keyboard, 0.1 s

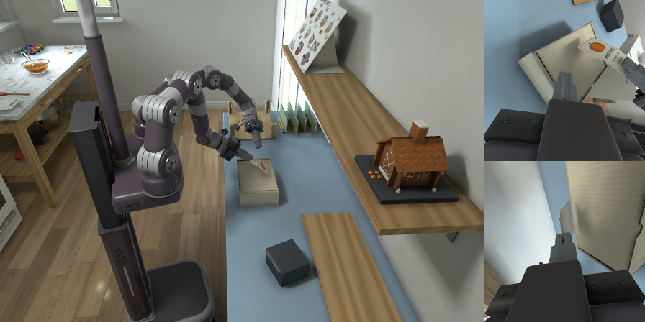R 34 815 1180, 85 53 6, -53 85 -4, 0. L 83 851 1333, 23 58 -78, -58 -57 -59, 0. Base. Camera 997, 0 58 82, 100 0 0

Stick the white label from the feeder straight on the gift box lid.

R> a2 f14 w2 l1 x1 L> d2 f1 s19
